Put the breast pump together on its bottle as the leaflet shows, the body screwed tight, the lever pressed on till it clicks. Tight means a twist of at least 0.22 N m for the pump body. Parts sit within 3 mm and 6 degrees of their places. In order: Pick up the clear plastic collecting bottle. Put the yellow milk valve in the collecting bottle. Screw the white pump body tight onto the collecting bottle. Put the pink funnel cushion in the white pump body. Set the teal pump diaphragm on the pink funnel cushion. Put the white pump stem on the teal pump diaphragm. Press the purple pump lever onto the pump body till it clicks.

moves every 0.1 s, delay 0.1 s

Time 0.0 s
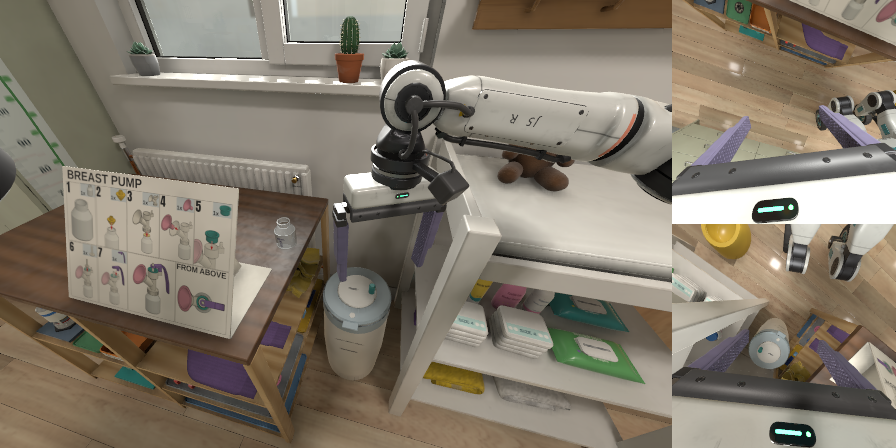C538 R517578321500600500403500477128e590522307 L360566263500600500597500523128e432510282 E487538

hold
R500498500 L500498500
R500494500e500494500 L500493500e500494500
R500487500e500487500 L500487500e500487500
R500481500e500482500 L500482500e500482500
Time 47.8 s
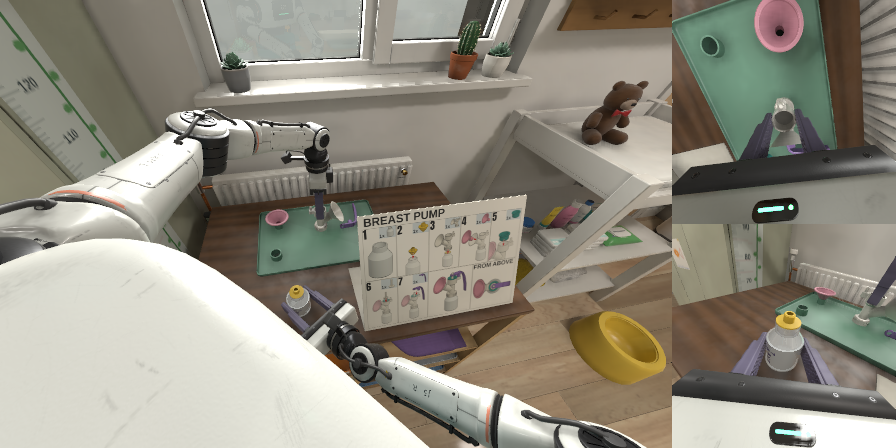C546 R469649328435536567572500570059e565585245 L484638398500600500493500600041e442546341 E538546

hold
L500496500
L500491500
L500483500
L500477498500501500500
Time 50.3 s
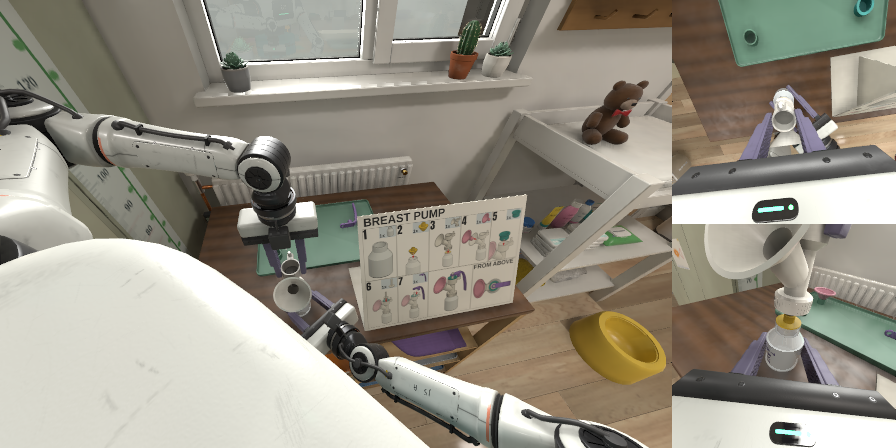C546 R469649328435536567572500570059e565585245 L473612324500600500599500516041e398534325 E538546

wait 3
L499503501
L499506501500501500500
L499508501
L499510500
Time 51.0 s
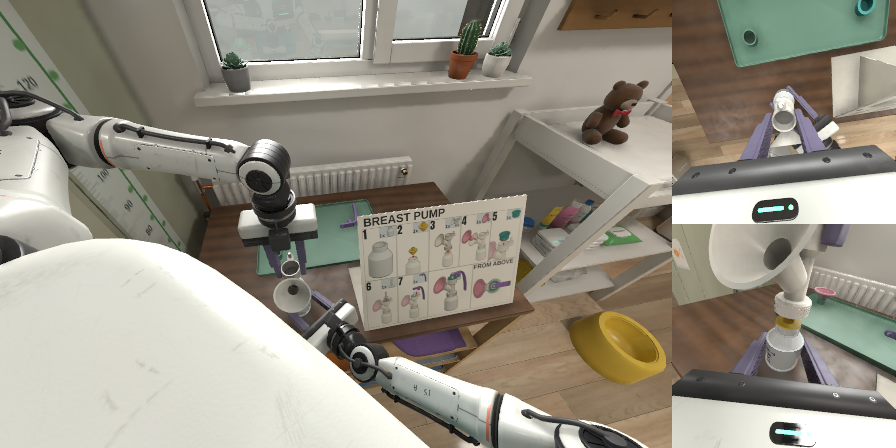C546 R469649328435536567572500570059e565585245 L472614324500600500599500515041e398535325 E538546

L500510500
L500509500
L500509500
L500509500
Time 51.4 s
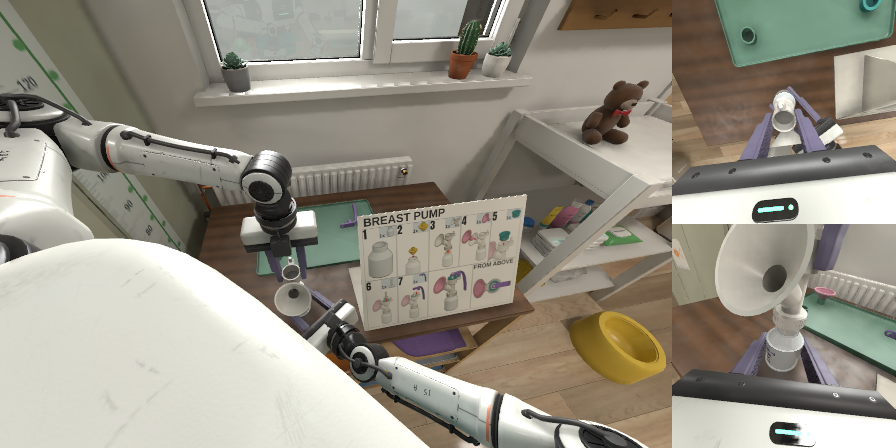C546 R469649328435536567572500570059e565585245 L472618324500600500599500515041e398535325 E538546

L500506500
L500504500
hold
hold
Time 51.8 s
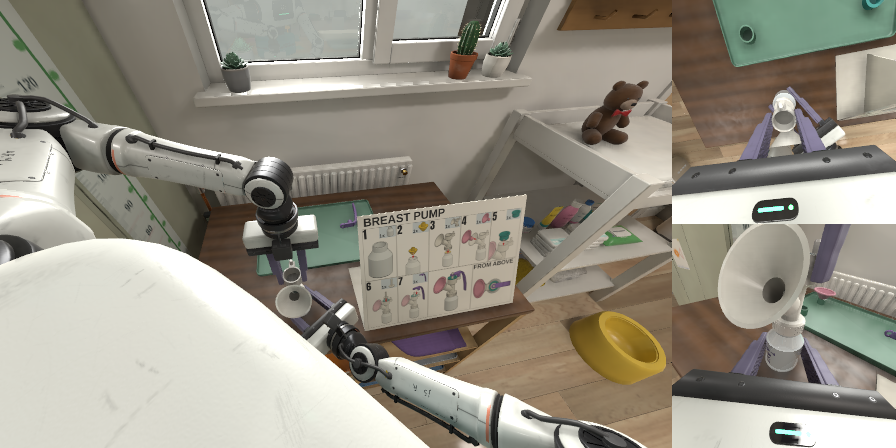C546 R469649328435536567572500570059e565585245 L472620324500600500599500515041e399536326 E538546

L500502500500511500500
L500502500500524500500
L500502500500537499500
L499502500500547499500
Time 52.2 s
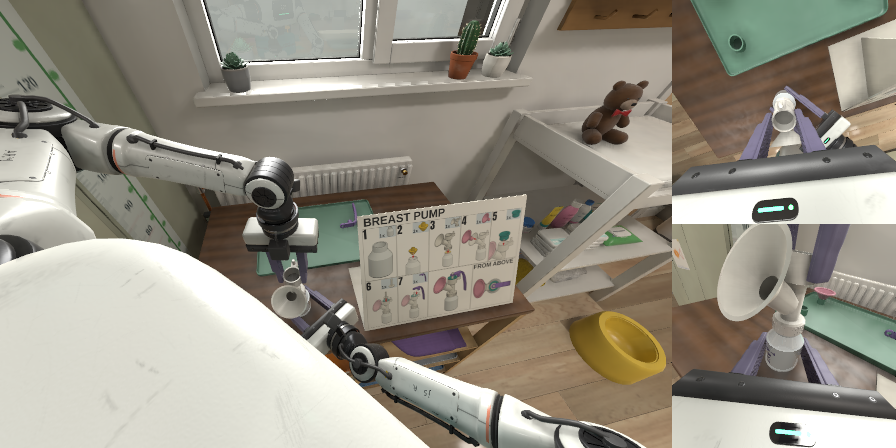C546 R469649328435536567572500570059e565585245 L472620324500600500598500482041e399536326 E538546

L500502500500552500500
L500502500500553500500e501498502
L500502500500552500500
L499502500500552500500
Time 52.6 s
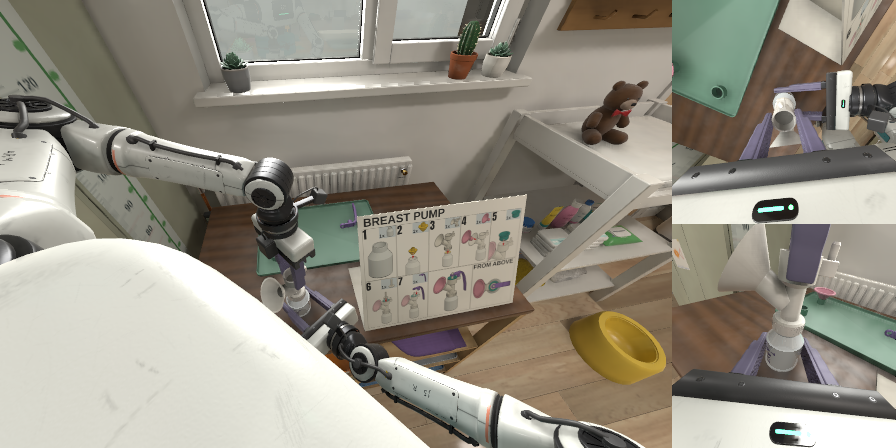C546 R469649328435536567572500570059e564585245 L472620324500600500556500417041e399536326 E538546

L499502500500553500500
L499502500500553500500
L499502500500552500500e501498502
L499502500500552500500
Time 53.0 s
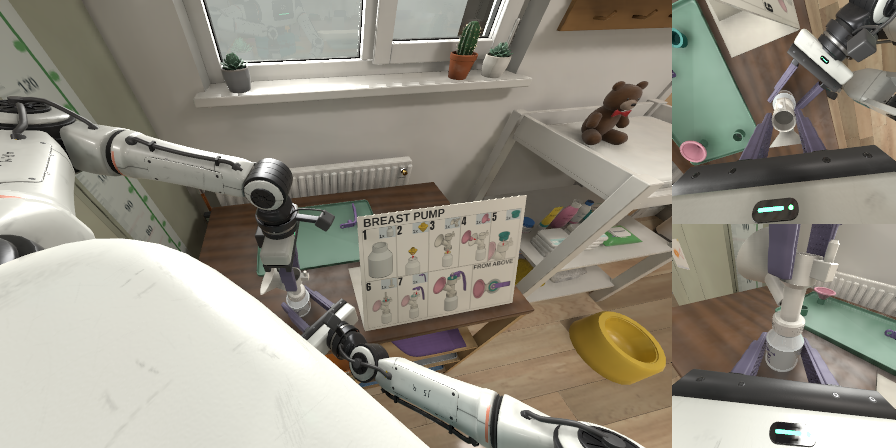C546 R469649328435536567572500570059e564586245 L472621324501600500479500402041e399536325 E538546

L499502500500553500500
L499502500500553500500
L499502500501552501500
L499502500501552501500
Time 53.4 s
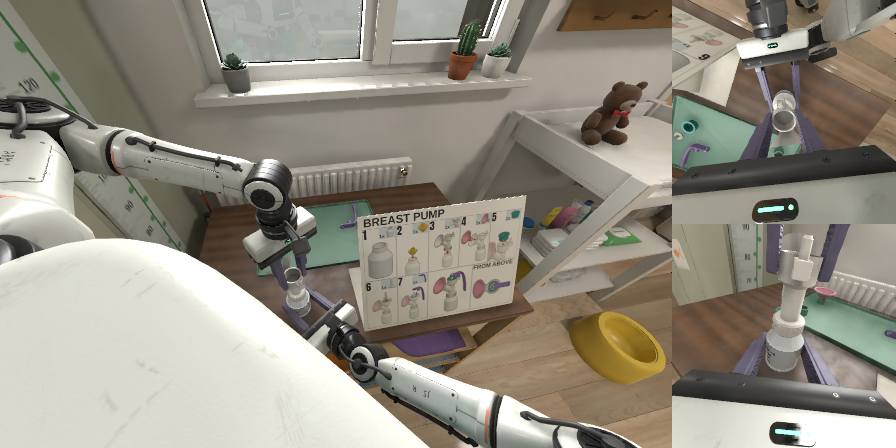C546 R469649328435536567572500570059e564586244 L473621324501600500415501447041e399536325 E538546

Re501500500 L499502501500553500500e502497501
Re501497504 L499502501500553500500
L499502501501552500500
L499502501501552501500
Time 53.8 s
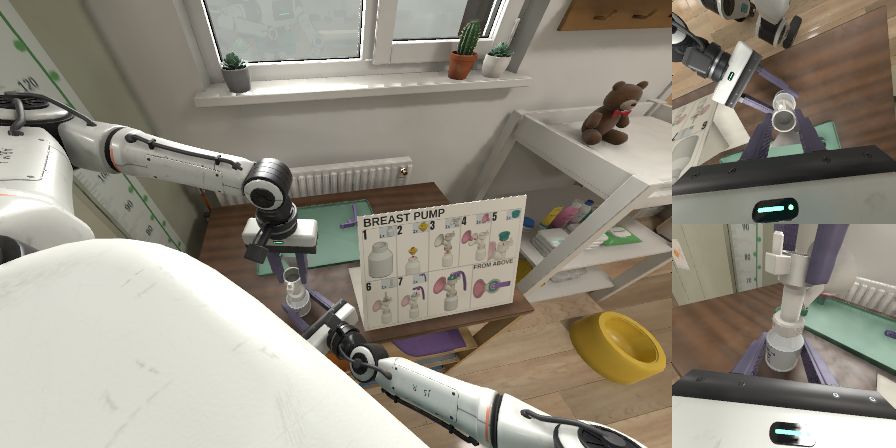C546 R469649328435536567572500570059e565585245 L472621324501600500403501524041e399535325 E538546

L500502501501552500500
L499502501501552500500
L499502501501553500500
R500501500 L500502501501549500500e502498502
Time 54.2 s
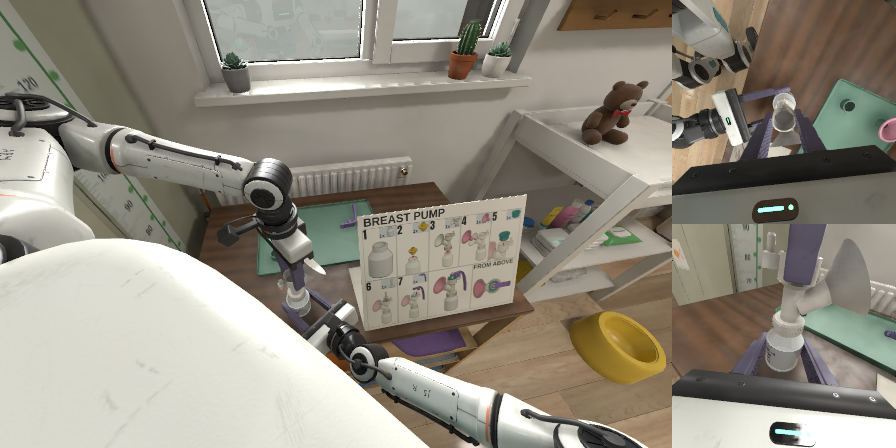C546 R469649328435535567572500570059e565585245 L472621324501600500442501581041e399535325 E538546

L500502501501530500500
L500502501501511500500
hold
hold
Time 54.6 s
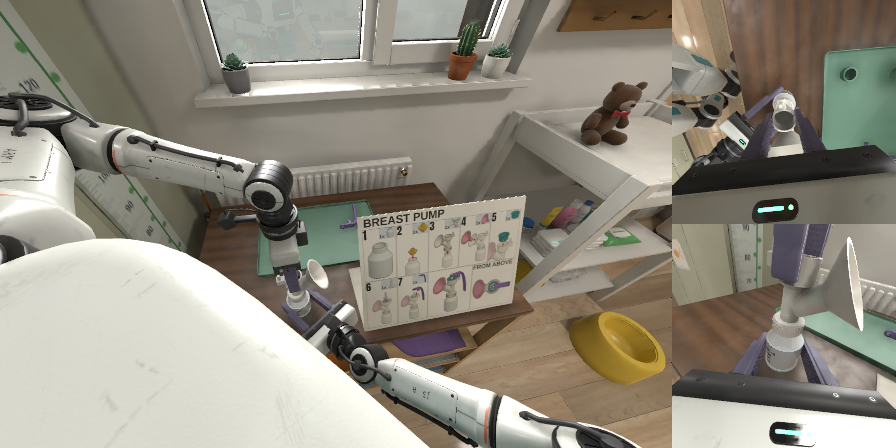C546 R469649328435535567572500570059e564586244 L472621324500600500475500597041e399535326 E538546

L500500500500500500500
hold
hold
hold
L500500500500500500517
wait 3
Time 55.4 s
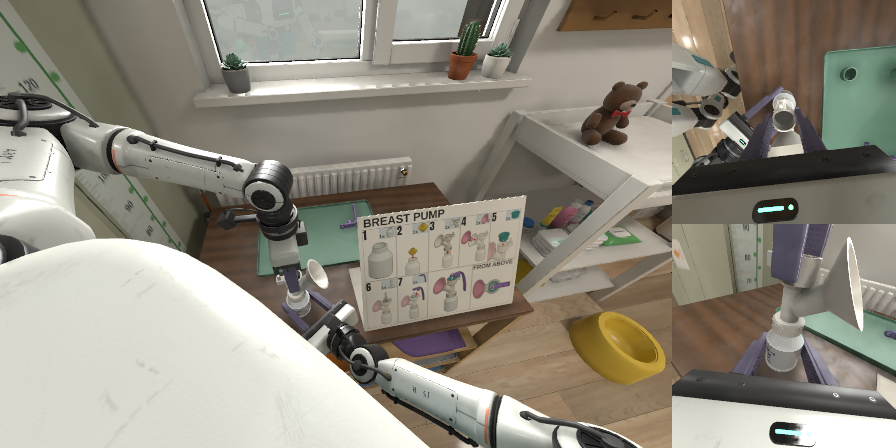C546 R469649328435535567572500570059e564586244 L472621324500600500476500597051e399535326 E538546

hold
L500498501
L500494501
L499487501500498500500
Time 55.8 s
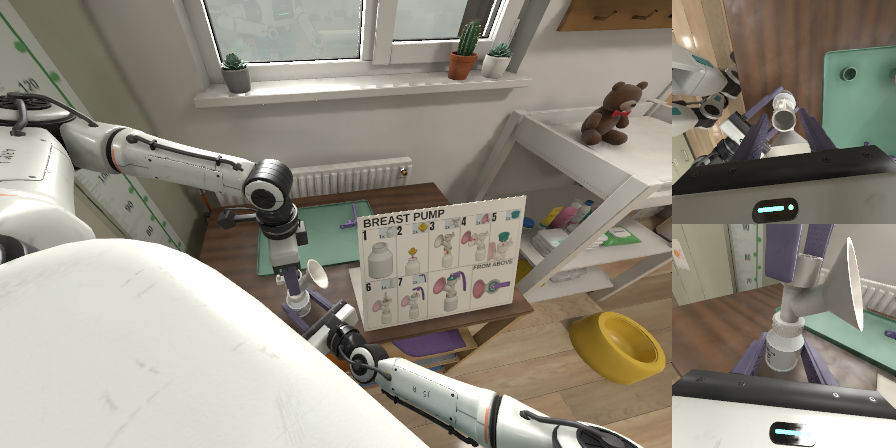C546 R469649328435536567572500570059e564585245 L472621324500600500476500597058e399535326 E538546

L499480500500497500500
L500480500500488500500
L501485500500476500500
L500492500500463500500
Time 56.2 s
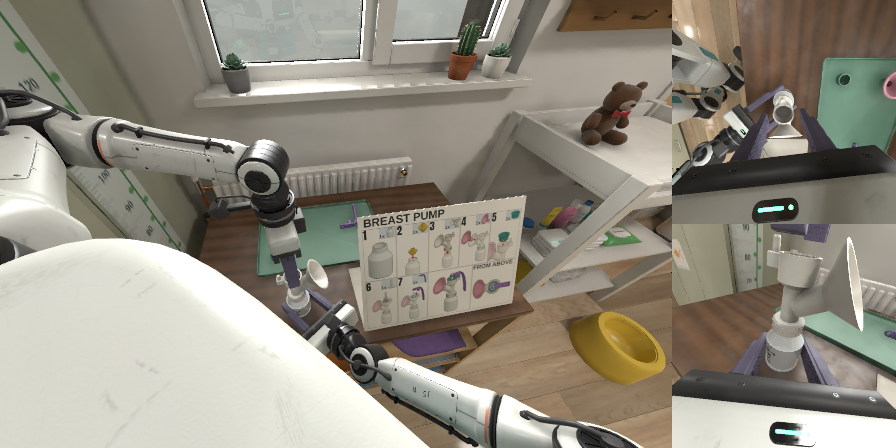C546 R469649328435535567572500570059e564586245 L472613324501600500462500592058e398534324 E538546

L500497500500454501500
L500500500499450501500
L500501500500448500500
L500500500500448500500
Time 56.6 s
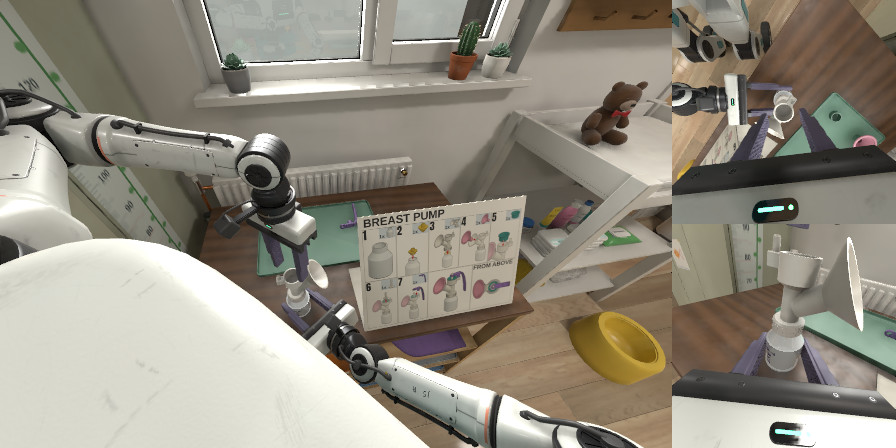C546 R469649328435535567572500570059e564585245 L472611324500600500411500545058e398534324 E538546

L500500500500449500500e500498499
L500500500500448500500
L500500500500448500500
L500500500500449500500
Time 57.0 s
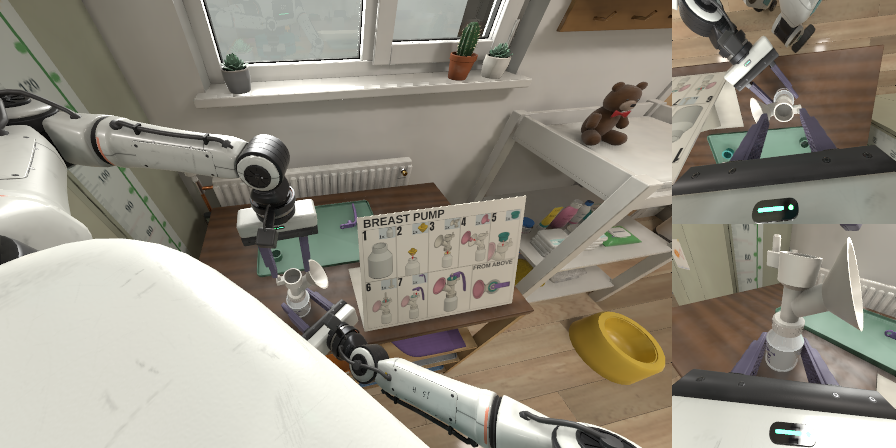C546 R469650328435535567572500570059e564586244 L472611324500600500409500458058e398534324 E538546

L500500500500449500500
L500500500500448500500e501498500
L500500500500448500500
L501500500500448500500
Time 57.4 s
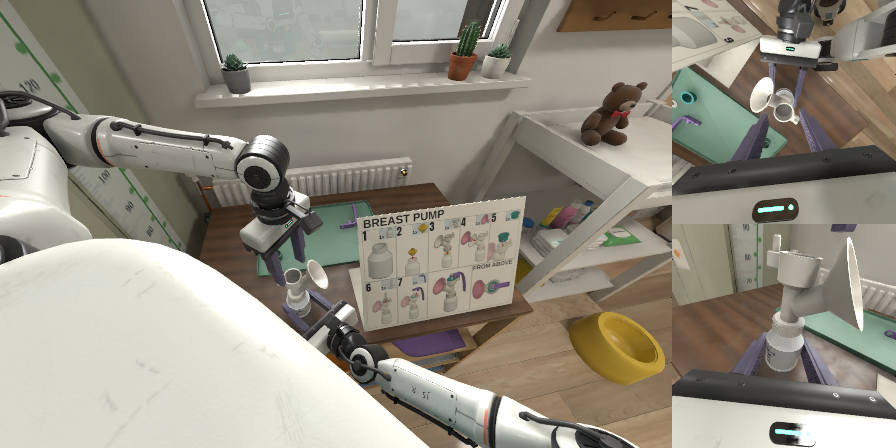C546 R469650328435535567572500570059e564586244 L472612324500600500466500406058e398535324 E538546

L500500500500449500500
L500500501500451500500
L500502500499453500500
L500507500500463500500
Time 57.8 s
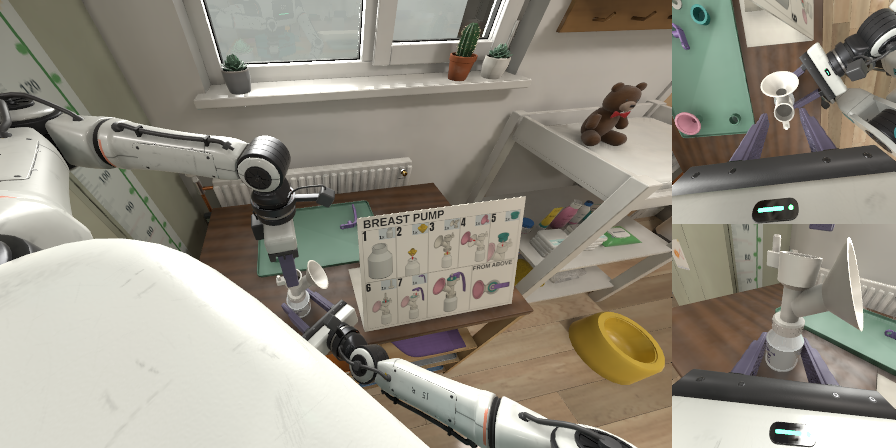C546 R469650328435535567572500570059e564586244 L473612324500600500541500409058e398535325 E538546

Re501500500 L500513500500477500500e502499502
L500518500500489500500
L500519501500496500500
L500516499
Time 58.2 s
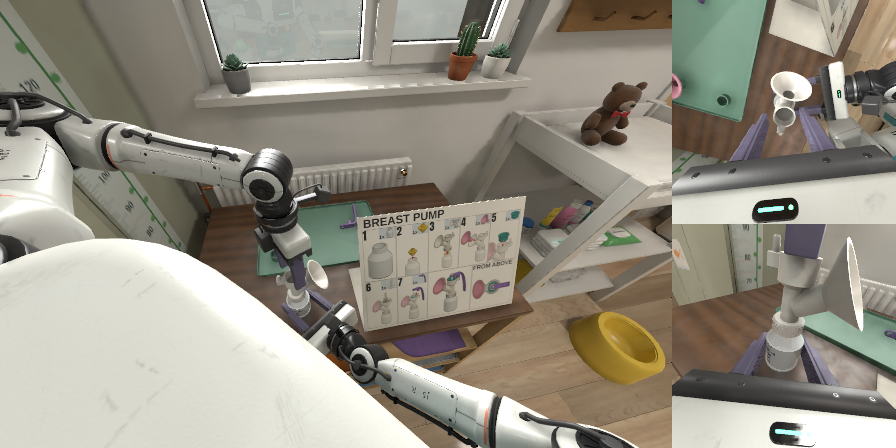C546 R469650328435536567572500570059e564586244 L472618324500600500560500420058e399535325 E538546

L500510499500500500460
L500505500500500500460
L500502501500500499460
L500500501500500499460
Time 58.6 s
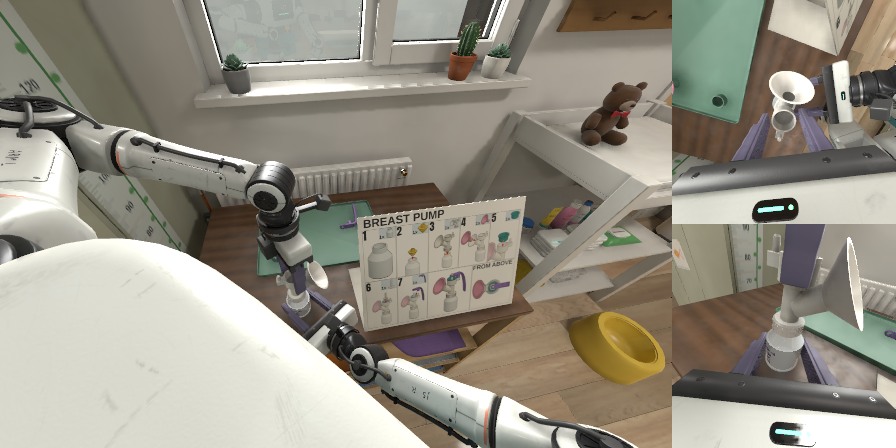C546 R469650328435535567572500570059e564586244 L473622324500600500560500420043e400536326 E538546

L500500500500500500490
L500500500500501500490
L500500500500501500490
L500500500500500500500
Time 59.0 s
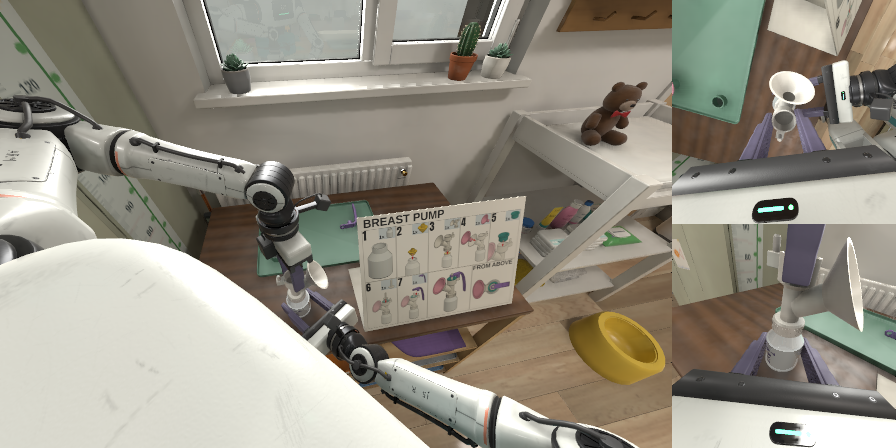C546 R469650328435536567572500570059e564586244 L472622324500600500560500420041e400536326 E538546

hold
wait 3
L500500500500511500500
L500500500500525500500
L500500500500538500500
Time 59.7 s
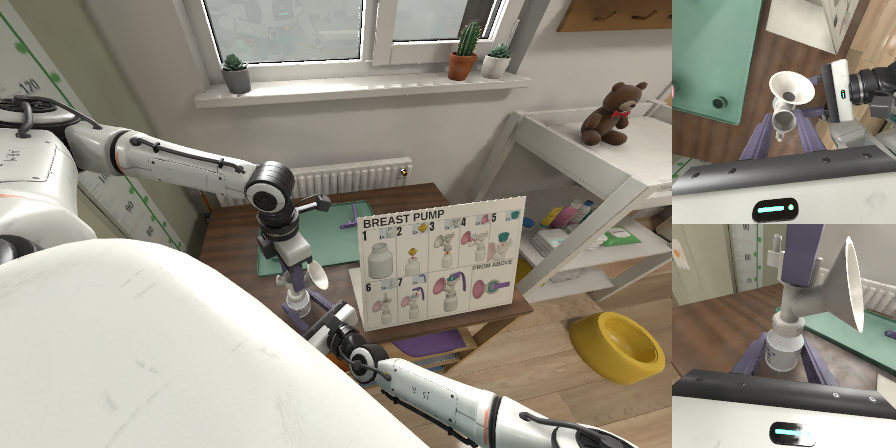C546 R469650328435536567572500570059e564586244 L473622324500600500554500416041e400536326 E538546

L500500500500548500500
L500500500500552500500
Re501500500 L500500500500553500500e500497500
L500500500500554500500
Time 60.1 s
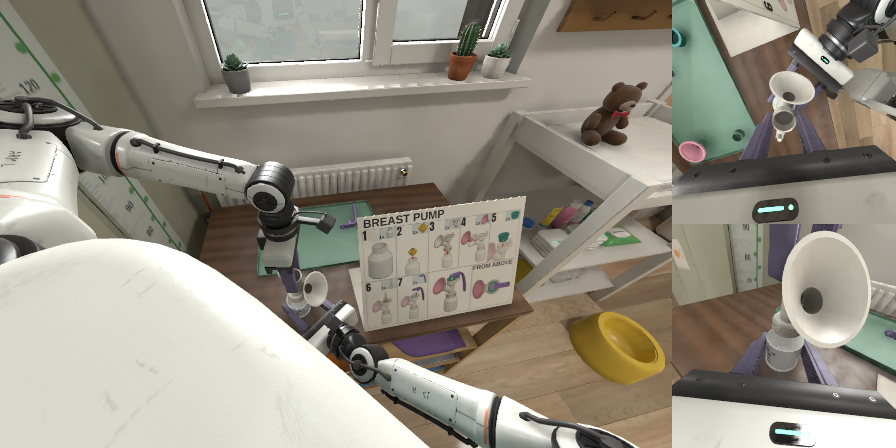C546 R469650328435536567572500570059e564586244 L473622324500600500489500401041e400537326 E538546

L500500501500554500500
L500500501500553500500
L500500501500553500500
L500500500500553500500
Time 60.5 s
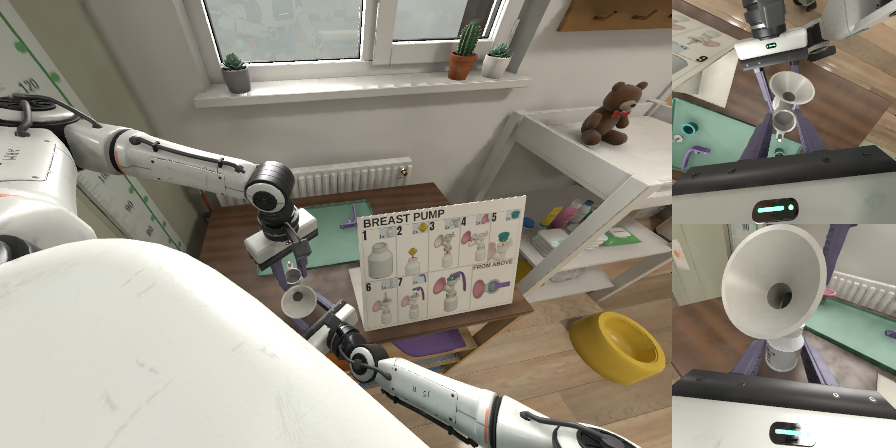C546 R469649328435536567572500570059e564586244 L473622324500600500419500441041e400536326 E538546

L500500500500553500500e501498501
L500500501500554500500
L500500501500554500500
L500500501500553500500
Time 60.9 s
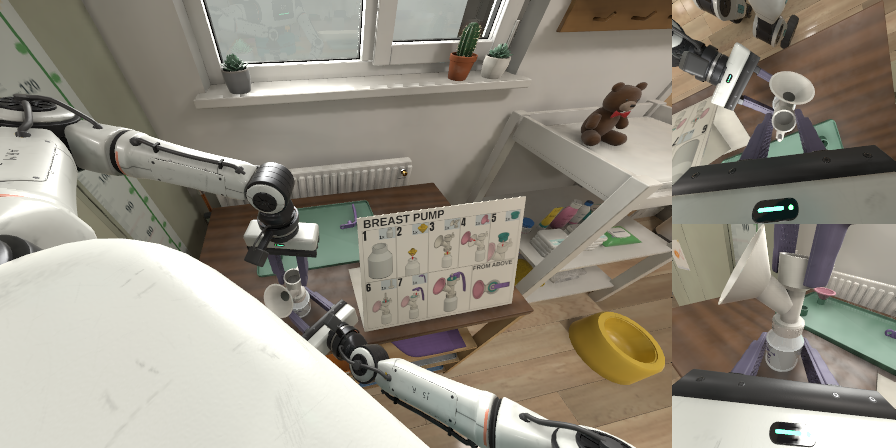C546 R469650328435536567572501569059e564586244 L473622324500600500404500529041e400536326 E538546

Re501500500 L500500500500551500500e501497501
L500500500500542500500
L500500500500531500500
L500500500500522500500
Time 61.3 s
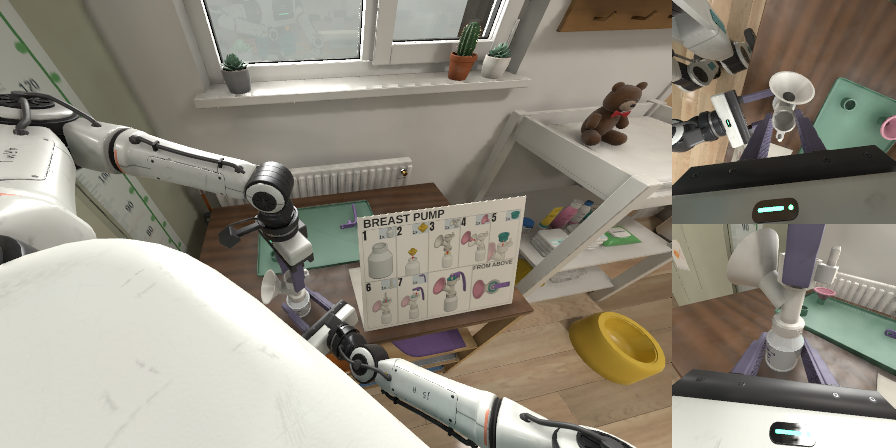C546 R469650328435535567572500569059e564586244 L472622324500600500441500581041e400535326 E538546

L500500500500516500500
L500500500500513500500
L500500500500510500500
L500500500500506500500
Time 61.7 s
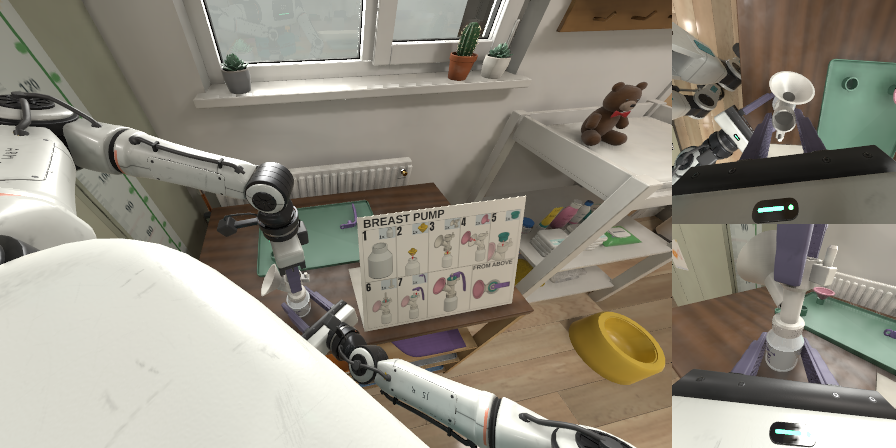C546 R469650328436535568573500569059e564586244 L472622324500600500464500593041e400535326 E538546

hold
hold
L500500500500502500517
hold
hold
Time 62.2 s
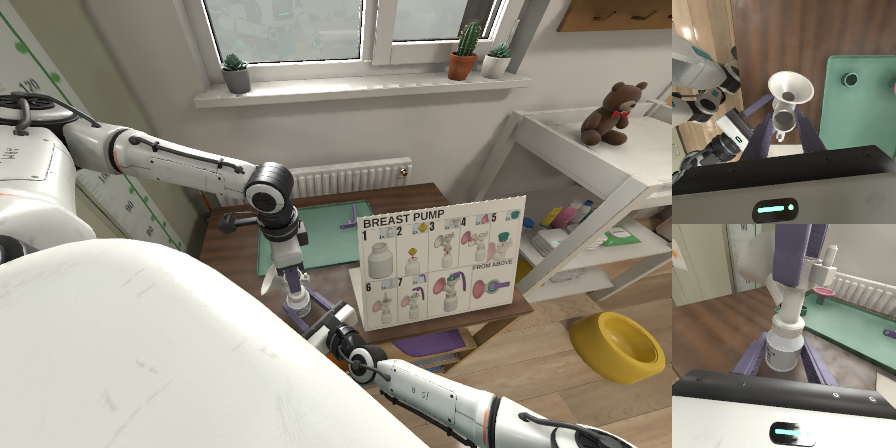C546 R469650328436535568573500569059e564586244 L472622324500600500468500595041e400535326 E538546

hold
hold
hold
hold
hold
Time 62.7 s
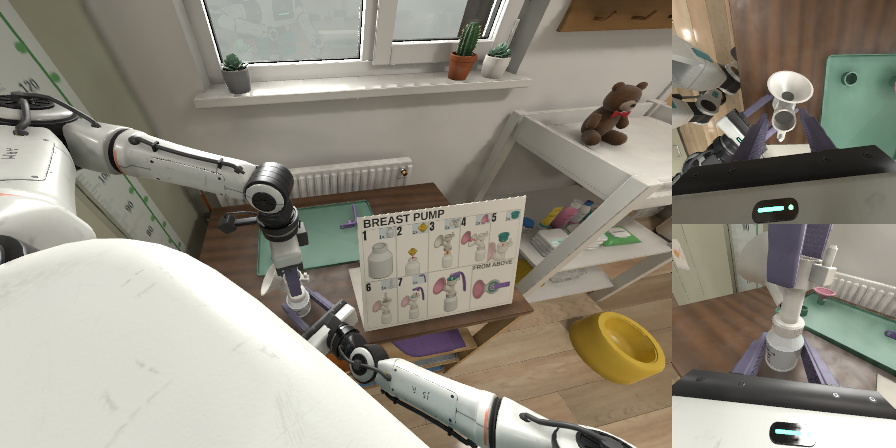C546 R469650328435535567572500570059e564586244 L472622324500600500469500595058e400535326 E538546

L500497500
L500492500
L500486501
L499482503500498500500
L496482512501492501500
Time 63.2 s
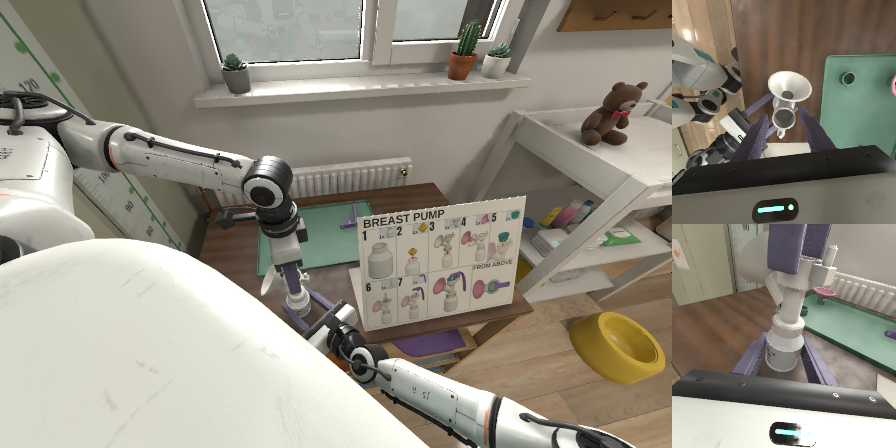C546 R469650328435535567572500570059e564586244 L472617324500600500469500595058e398534325 E538546

L492486524502486501509
L487492539504478501500
L482496550505471500519
L480499556506467500500
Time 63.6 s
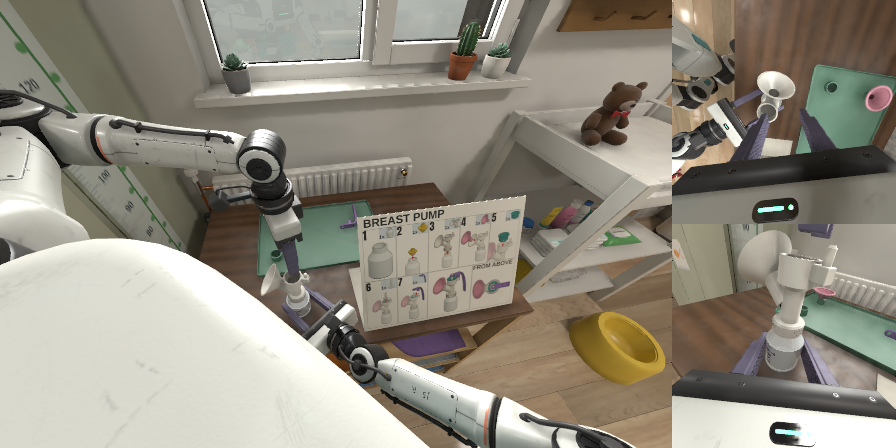C546 R469650328435535567572500570059e564586244 L469612335499600504449496586058e396534323 E538546

L479500558507466500528
L479499559507465499500
L479499559508465497510
L480500559508466497500
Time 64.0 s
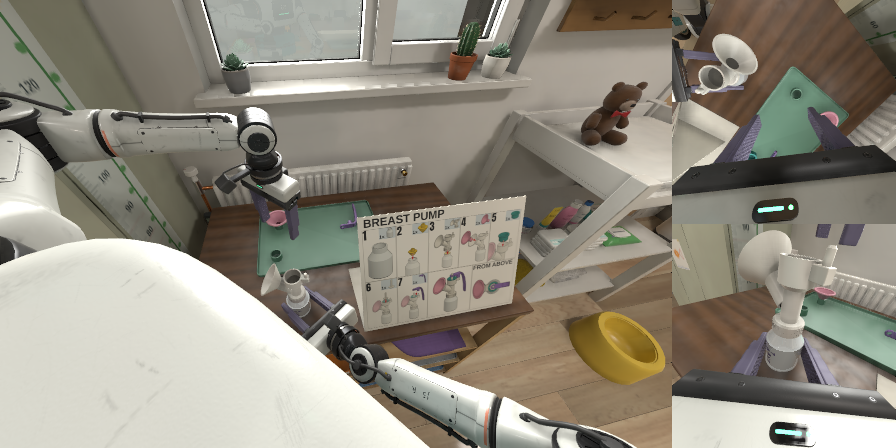C546 R469650328435536567572500570059e564586244 L459612363496599512410491542096e395535322 E538546

Re500500501 L480500559508466497500e509495508
L481501557508467496500e511494509
L482504554509470496500
L485518542507477497500
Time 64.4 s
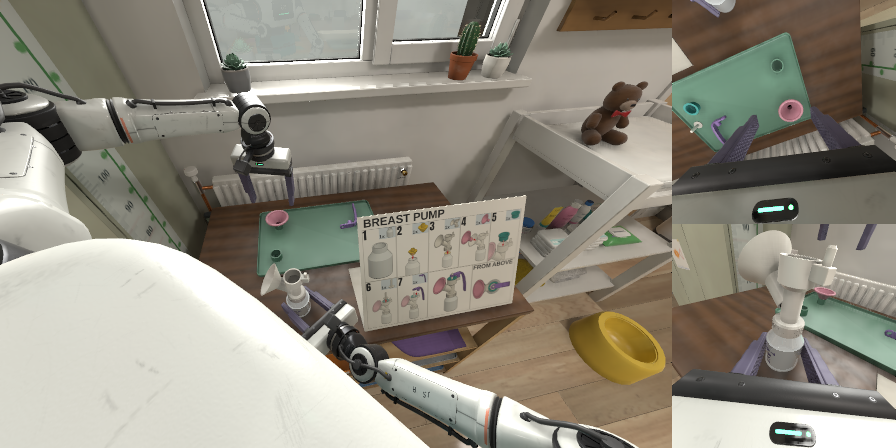C546 R469649328435535567572500570059e564586244 L451611386494598519400495497097e398533325 E538546

L490531530505484497500
L495542516504491498500
L499547506
L500539501
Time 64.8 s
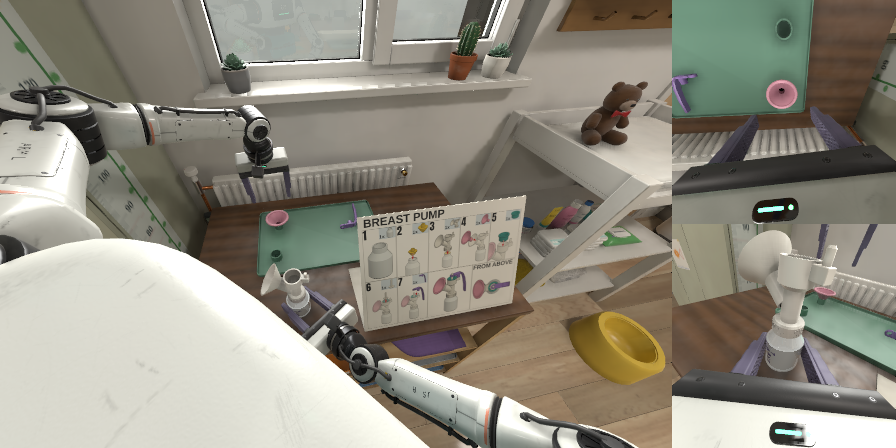C546 R469650328435536567572500570059e564586244 L446627400492597524405500470097e406536330 E538546

L501525500
L501512499
L501504499500500500500
hold
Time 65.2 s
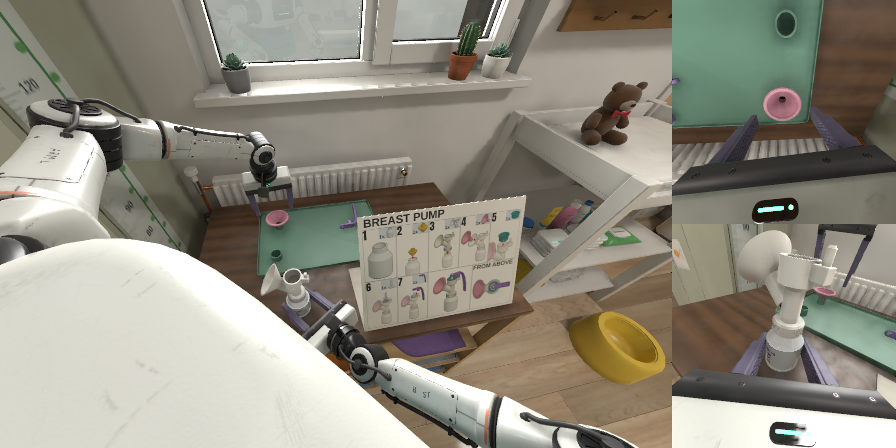C546 R469650328435536567572500570059e564586244 L446636400492597525405500470097e407538331 E538546

hold
hold
L500502501
L500505501
L500510500
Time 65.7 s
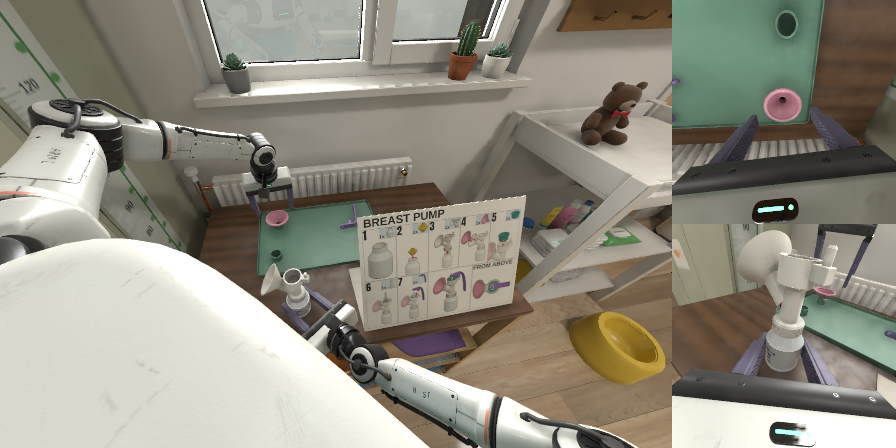C546 R469650328435536567572500570059e564586244 L446636400492597525405500470097e408538331 E538546

L500513500e505500503
L501514500
L501513501
L500511500
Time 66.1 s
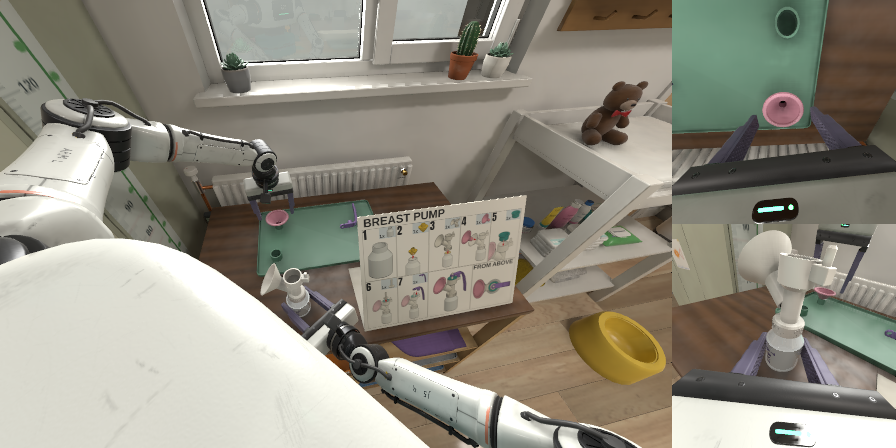C546 R469649328435536567572500570059e564586244 L446641400492597525405500470097e410539332 E538546

L500507500
hold
hold
L500500500500500500460
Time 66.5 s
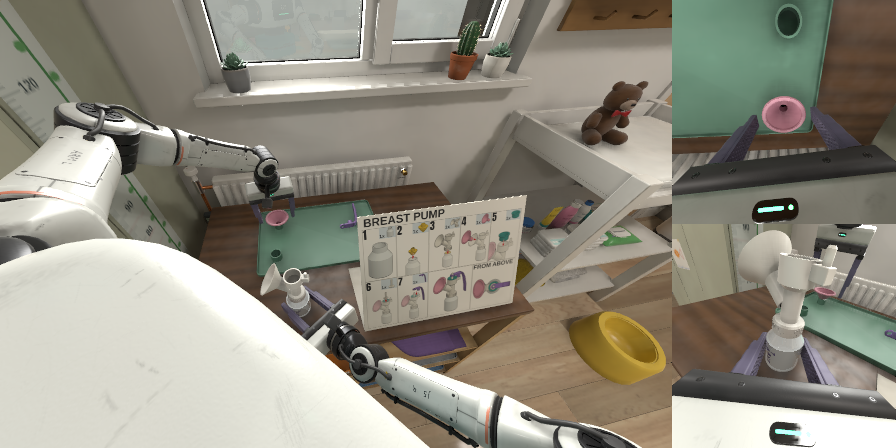C546 R469649328435536567572500570059e564586244 L446644400492597524405500470097e411540333 E538546

L500500500500500500460
L500500500500500500460
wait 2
L500500500500500500460
L500500500500500500490
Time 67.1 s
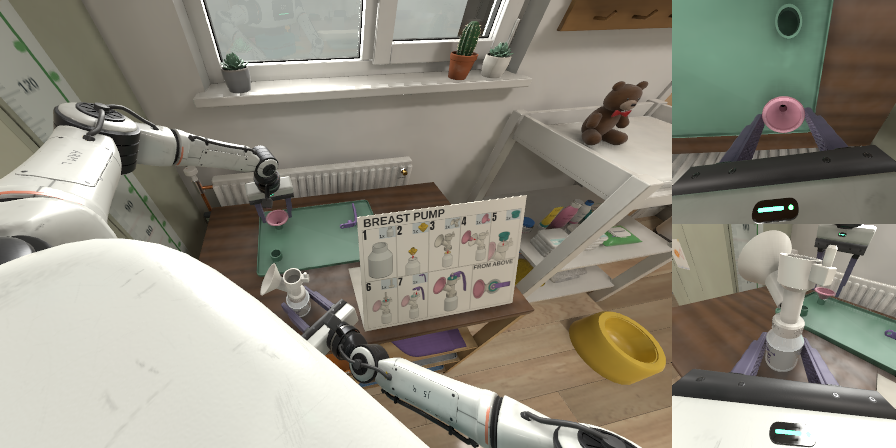C546 R469649328435536567572500570059e564586244 L446644400492597525405500470074e411540333 E538546

L500500501500500500490
L500500501500500500490
L500501500500500500460
L500501500500500500490
